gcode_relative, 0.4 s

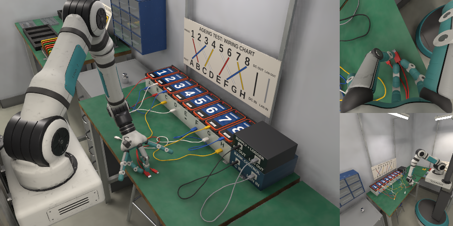R 390 132 22, 7 -64 -77, -9 76 -64, 21, tips 0 -18 146, 112 -37 129, 11 15 146, -11 15 146, -113 -37 129. Base. Camera 34 -646 861, 43 71 -57, 85 -52 -1

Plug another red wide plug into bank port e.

G91 G1 X-0.3 Y1.4 Z-2.3 A0.0 B0.0 C0.0 S11.1
M100 (thumb) 0.0 6.4 -2.7
M100 (index) -6.6 0.9 5.6
M100 (middle) -2.8 -4.9 -2.5
M100 (ring) 3.3 -3.2 -1.6
M100 (little) 5.7 2.0 4.7
